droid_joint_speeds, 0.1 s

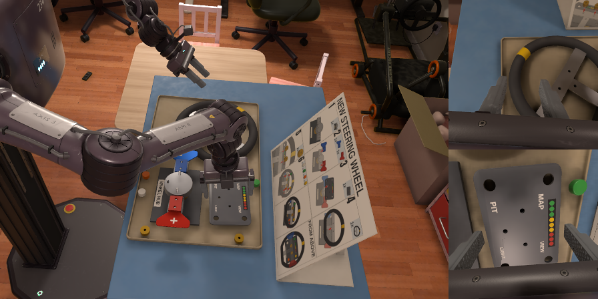R joints 81 21 -100 70 -69 -9 -135, 577 -103 46, 14 1 -99, 99 7 14, 110. L joints 44 86 -78 131 -9 -38 -90, 478 264 132, 74 -11 -66, -15 -99 0, 44. Torso joints 806. Base. Camera 520 -713 919, 3 66 -75, 100 4 8

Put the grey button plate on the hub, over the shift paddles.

[-0.06, -0.03, -0.04, -0.07, 0.08, -0.01, -0.04, 0.00, 0.00, 0.00, 0.00, 0.00, 0.00, 0.00, 0.00, 0.60, 0.000, 0.000, 0.000, 0.00]
